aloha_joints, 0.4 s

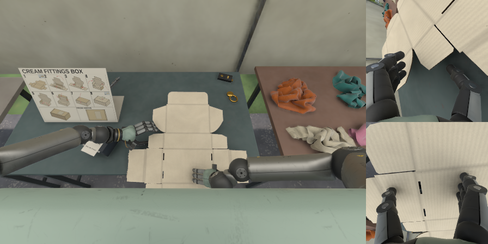R joints 36 42 -102 117 -31 -69 40, 281 -126 815, 30 1 -95, 2 100 2, 126, tips 0 -77 144, 23 74 146, 0 74 146, -23 74 146. L joints 33 54 -77 84 -19 23 48, 472 172 856, 25 -79 -56, -42 43 -80, 88, tips 0 52 145, 23 -54 146, 0 -54 146, -23 -54 146. Torso joints 903. Base. Head 0 60. Camera 116 2 1613, 50 0 -87, 0 -100 0
[0.568, 0.949, -1.351, 1.462, -0.329, 0.397, 0.844, 0.70, 0.000, 0.052, 0.145, 0.023, -0.054, 0.146, 0.000, -0.054, 0.146, -0.023, -0.054, 0.146, 0.633, 0.734, -1.775, 2.035, -0.535, -1.201, 0.691, 1.00, 0.000, -0.077, 0.144, 0.023, 0.074, 0.146, 0.000, 0.074, 0.146, -0.023, 0.074, 0.146, 0.903, 0.000, 0.000, 0.000, 0.001, 1.048]

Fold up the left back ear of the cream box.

[0.549, 0.921, -1.345, 1.501, -0.315, 0.332, 0.854, 0.64, 0.000, 0.051, 0.145, 0.023, -0.046, 0.146, 0.000, -0.046, 0.146, -0.023, -0.046, 0.146, 0.576, 0.734, -1.633, 2.000, -0.731, -1.115, 0.761, 0.94, 0.000, -0.072, 0.147, 0.023, 0.074, 0.147, 0.000, 0.074, 0.147, -0.023, 0.074, 0.147, 0.902, 0.000, 0.000, -0.001, 0.001, 1.048]
